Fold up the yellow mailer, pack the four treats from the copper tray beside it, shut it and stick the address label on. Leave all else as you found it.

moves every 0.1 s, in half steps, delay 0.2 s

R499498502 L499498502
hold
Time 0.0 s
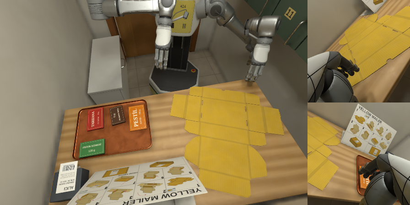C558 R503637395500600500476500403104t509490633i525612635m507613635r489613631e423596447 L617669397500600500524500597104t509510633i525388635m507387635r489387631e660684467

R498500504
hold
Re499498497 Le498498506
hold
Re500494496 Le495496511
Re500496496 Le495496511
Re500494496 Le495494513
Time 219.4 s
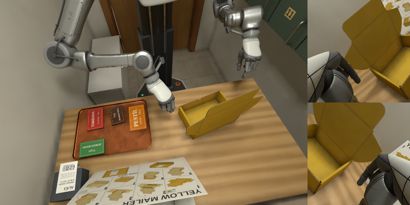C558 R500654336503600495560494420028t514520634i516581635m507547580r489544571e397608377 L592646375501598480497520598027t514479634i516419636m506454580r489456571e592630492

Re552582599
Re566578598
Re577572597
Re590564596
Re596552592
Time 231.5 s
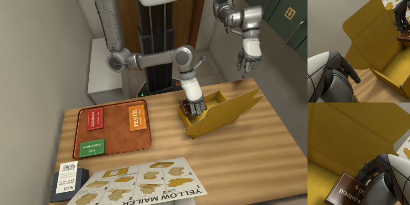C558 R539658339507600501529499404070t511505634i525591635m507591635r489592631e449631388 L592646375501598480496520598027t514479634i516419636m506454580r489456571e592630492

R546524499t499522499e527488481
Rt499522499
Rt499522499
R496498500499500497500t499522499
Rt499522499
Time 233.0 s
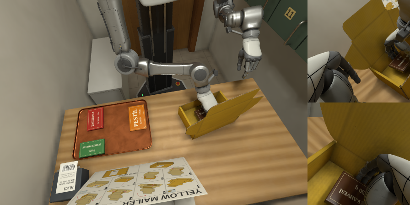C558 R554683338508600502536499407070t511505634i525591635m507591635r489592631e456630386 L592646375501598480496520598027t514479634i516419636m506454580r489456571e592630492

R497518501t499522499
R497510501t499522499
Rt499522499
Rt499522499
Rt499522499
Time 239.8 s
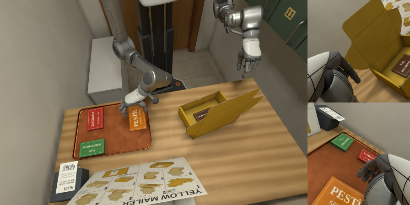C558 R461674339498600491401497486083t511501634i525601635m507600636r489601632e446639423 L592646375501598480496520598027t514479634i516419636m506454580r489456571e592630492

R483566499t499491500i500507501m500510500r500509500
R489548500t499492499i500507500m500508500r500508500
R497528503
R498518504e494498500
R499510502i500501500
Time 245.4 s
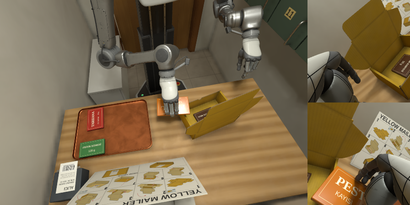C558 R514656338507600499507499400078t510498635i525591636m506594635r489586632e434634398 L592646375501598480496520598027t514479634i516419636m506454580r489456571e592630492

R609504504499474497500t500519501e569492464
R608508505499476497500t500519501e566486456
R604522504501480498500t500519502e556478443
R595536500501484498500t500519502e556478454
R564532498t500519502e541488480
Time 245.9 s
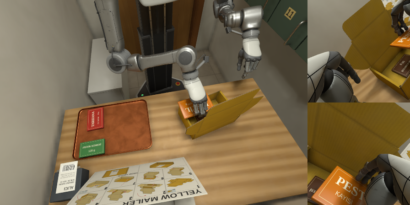C558 R542658339507600501531499405078t510498634i525591636m506594635r489586632e450631386 L592646375501598480496520598027t514479634i516419636m506454580r489456571e592630492

Rt500519502
Rt500519502
Rt500519501
R497498501t500519501
Rt500519501
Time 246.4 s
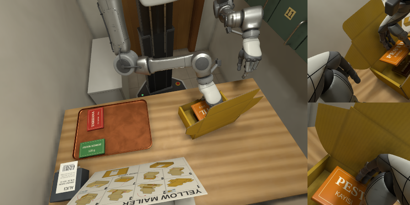C558 R553664339508600502536499407078t510498635i525591636m506594635r489586632e455629383 L592646375501598480496520598027t514479634i516419636m506454580r489456571e592630492

R500510500t500519502
R503540499t500519502
R506568500t500519502
R502582501t500519502
R500576500t500519502e500504511
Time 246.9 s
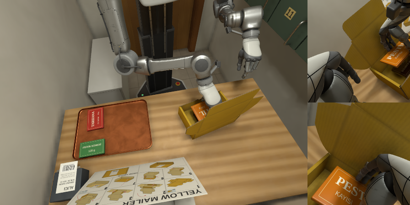C558 R554669338508600502536499407078t510498635i525591636m506594635r489586632e456630385 L592646375501598480496520598027t514479634i516419636m506454580r489456571e592630492

R497556501t500519501
R497534501t500519501
R497518503t499518501m500489498r500498499
R496520505t499518501i500494499
Rt500518501m500491499
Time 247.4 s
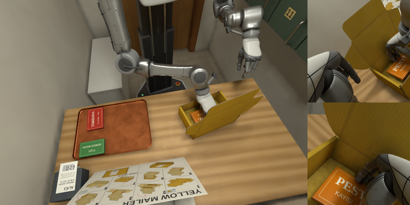C558 R554683338508600501536498407075t510499635i524586635m506595635r489587632e456631387 L592646375501598480497520598027t514479634i516419636m506454580r489456571e592630492

Rt500518501i500493500r500501500
Rt500518501
R495518502t500518501
R500498500500500500500t500518501r500499500
Rt500518501
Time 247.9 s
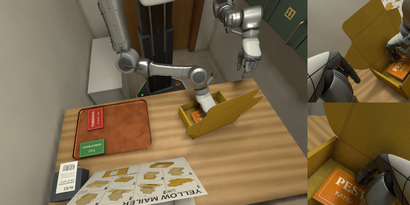C558 R555683338509600500536496407076t510499635i524586635m506595635r489586631e456631388 L592646375501598480497520598027t514479634i516419636m506454580r489456571e592630492

R500500500t500519501m500488499r500498500
Rt500518500m500486498r500498500
Rt500518500r500498500
Rt500518501
Rt500517501m500485498
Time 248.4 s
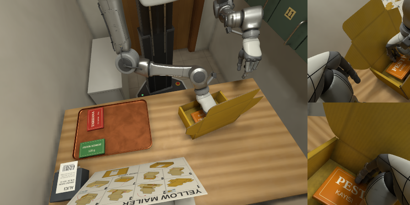C558 R555683338510600499536496407072t510501635i525583635m506597636r489584631e456631388 L592646375501598480496520598027t514479634i516419636m506454580r489456571e592630492

R497498501500500500500t499517501r500501500
Rt499517501
Rt499518501
Rt499518500r500499500
R497500501t499515500m500487498
R497508501502500501500t500506501i500499500m500494500
R495516502506500502500t500499500i500501500m500500499r500501500
R494518504507500503500m500501500r500502500
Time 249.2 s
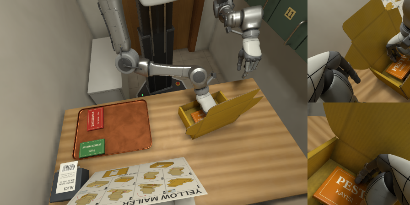C558 R555683338510600499536496407072t510501635i525582635m506597636r489583631e456631388 L592646375501598480496520598027t514479634i516419636m506454580r489456571e592630492

Rt500499500i500502500m500501500
Rm500501500r500502500
Rt500497501i500503501m500503501r500504500
R495518502t499494499i500509501m500508500r500510500
Rt499493499i500517501m500512500r500518500
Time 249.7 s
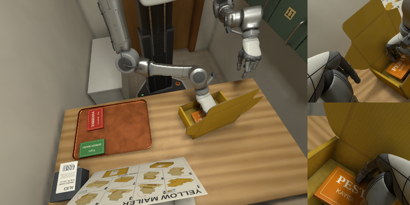C558 R555683338510600500536497407076t510499635i525583634m506599636r489585631e456631388 L592646375501598480496520598027t514479634i516419636m506454580r489456571e592630492

Rt499494498i500522500m500509499r500516500
Ri500520498m500503499r500509500
Rt500498500i500516498r500507500
Rt500498500m500498500r500507500
R497498503i500498501r500507500
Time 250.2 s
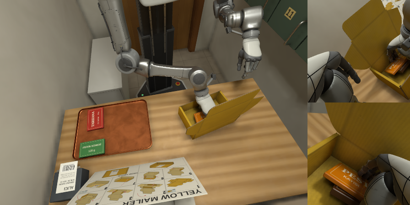C558 R554685338509600501536498407104t509491633i525613634m507609635r489605631e456631388 L592646375501598480496520598027t514479634i516419636m506454580r489456571e592630492

R497494501t500502500i500492502r500502500
R497478501t500502501
R498458499i500497501r500498501
R496428500
R488406502t500501500r500499500e491492479
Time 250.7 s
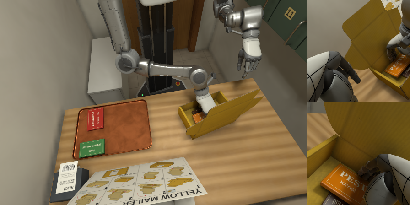C558 R554681338508600502536499407101t509491633i525609635m507608635r489610631e456631388 L592646375501598480496520598027t514479634i516419636m506454580r489456571e592630492

R466404503500508500500t500502500e479494483
R436416502500516500500t500502500e463496485
R411440500499524502500e448502500
R396462500499528502500e441506517
R390478500501532503500e440510531
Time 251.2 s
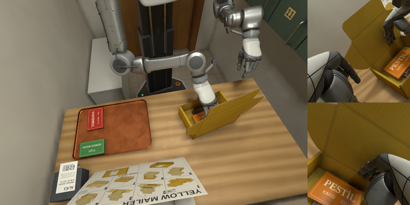C558 R543660338509600501526498404098t509494634i525608635m507608635r489609631e448630385 L592646375500598480497520598027t514479634i516419636m506454580r489456571e592630492

R386484499501534503500e440508536
R386486499499534502500e440508536
R386488499499532502500e439506538
R385490500499534502500e441504538
R385494500501534503500e442500541
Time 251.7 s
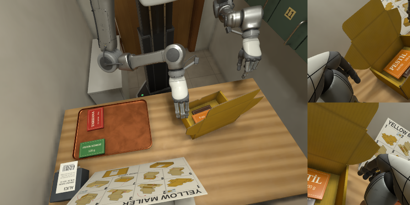C558 R514655338509600498498498400098t509494634i525608635m506608635r489609631e431632395 L592646375501598480496520598027t514479634i516419636m506454580r489456571e592630492

R385498500499534502500e445498544
R386500503499536502500e446496547
R386504503499536502500e449494546
R386508503499536502500e451492547
R386510503499536502500e452492547
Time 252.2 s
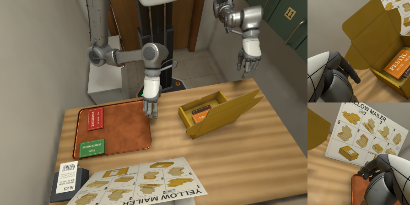C558 R484655338508600495467498406098t509494634i525608635m506608635r489609631e416632407 L592646375501598480497520598027t514479634i516419636m506454580r489456571e592630492

R384508502499538502500e455490546
R386508503499538502500e459488546
R386510503499538502500e462486545
R386510503499536502500e465486544
R386510503499536502500e468486541
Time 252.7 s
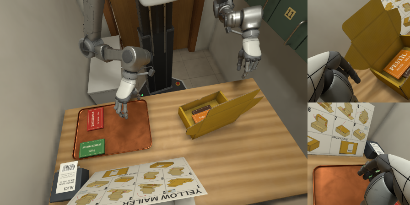C558 R455657338506600493438498421098t509494634i525608635m506608635r489609631e404629419 L592646375501598480497520598027t514479634i516419636m506454580r489456571e592630492

R386508503499536502500e472486536
R386508503499538502500e474486532
R386510503499538502500e477486529
R388510504498538504500e481488525
R391516503498538504500e489492521
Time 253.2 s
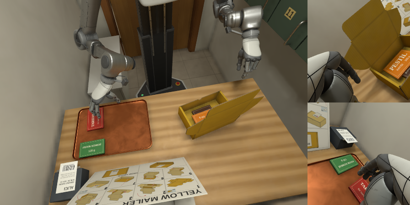C558 R426659338504600492416499445098t509494634i525608635m507608635r489609631e397625429 L592646375501598480497520598027t514479634i516419636m506454580r489456571e592630492

R397524503499538502500e496498516
R423550503499540502500e514508508
R454572503499538502500
R480558502499526502500
R493526501498512504500
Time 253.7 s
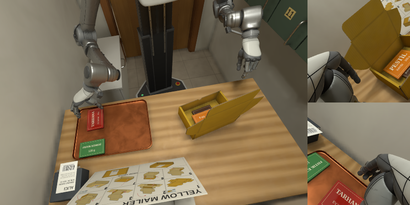C558 R404670339501600491403498476098t509494634i525608635m506608635r489609631e398625432 L592646375501598480497520598027t514479634i516419636m506454580r489456571e592630492

hold
hold
R498500504500500500500
hold
R499512502t500498500i500502500m500503500r500503500
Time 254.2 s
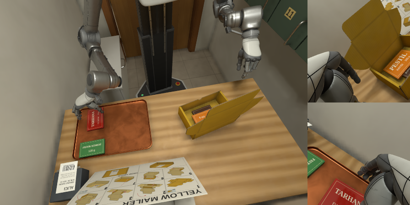C558 R403673339499600490402497481098t509494634i525608635m506608635r489609631e400627432 L592646375501598480497520598027t514479634i516419636m506454580r489456571e592630492

R497544503t499496500i500504500m500505500r500505500
R496564505r500504500e507504505
R498556506
R499536502
R499522502
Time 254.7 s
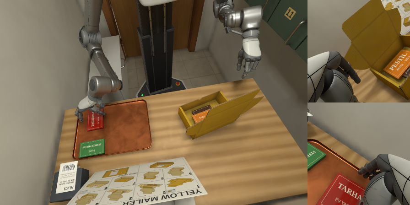C558 R402684339499600491402497481104t509490633i525611635m507613635r489613631e402627433 L592646375501598480497520598027t514479634i516419636m506454580r489456571e592630492

R501512503
R501504503
hold
hold
Rt500503501i500499500m500497500r500497500
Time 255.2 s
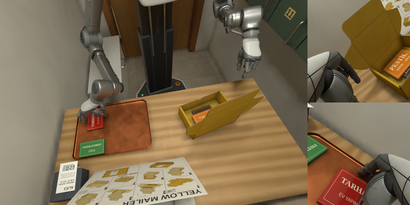C558 R402687339499600491402497481104t509490633i525611635m507613635r489613631e403628433 L592646375501598480497520598027t514479634i516419636m506454580r489456571e592630492

R499496502t501505501i500497500m500495500r500494500
Ri500498500
Rm500495500r500494500
Rm500495500r500494500
Rm500495500r500494500
Rt499495499i501509498m500495500r500494500
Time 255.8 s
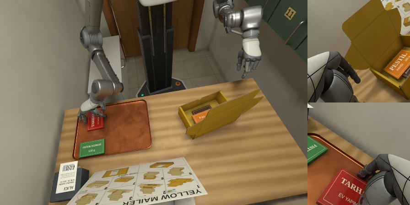C558 R402687339499600490402497481093t509495634i524603637m506605635r489604631e402628433 L592646375501598480497520598027t514479634i516419636m506454580r489456571e592630492

Rm500495500r500494500
Rm500495500r500494500
Rm500495500r500494500
Rm500495500r500494500
Rm500495500r500495500
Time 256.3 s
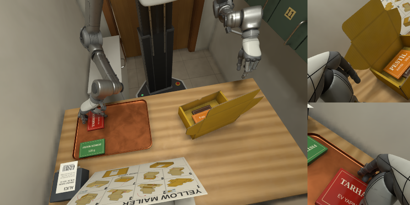C558 R402687339499600490402497481098t509490633i525610636m506598635r489596631e402628433 L592646375501598480497520598027t514479634i516419636m506454580r489456571e592630492

Rm500495500r500500501
Rm500495500r500501500
Rt500506502i500501500m500499500r500505500
R501496503t500515503i500496501m500498499
Rt501523504i499492502m500496499
Rt500522503i499491502m500492499r500499500
